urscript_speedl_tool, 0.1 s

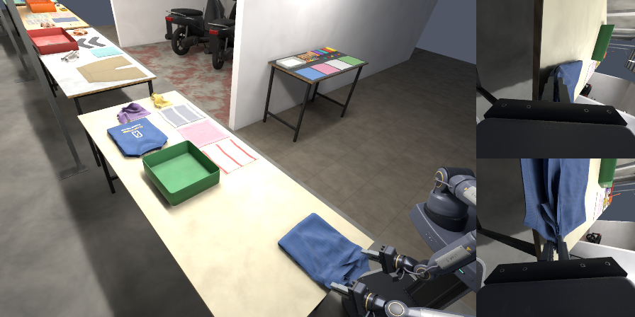R 627 998 597, -60 54 60, -38 -84 38, 8. L 450 999 447, -60 53 60, -37 -85 38, 7. Base. Camera 1045, 5 64 76, 100 -8 0

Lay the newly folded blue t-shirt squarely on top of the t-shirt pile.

speedl(in_tool([-0.004, 0.059, -0.008, 0.05, 0.01, 0.01]), a=5) # right
rq_move(244) # right
speedl(in_tool([0.000, 0.058, -0.010, 0.04, -0.02, -0.02]), a=5) # left
rq_move(246) # left
set_base([0.000, 0.000, 0.00])
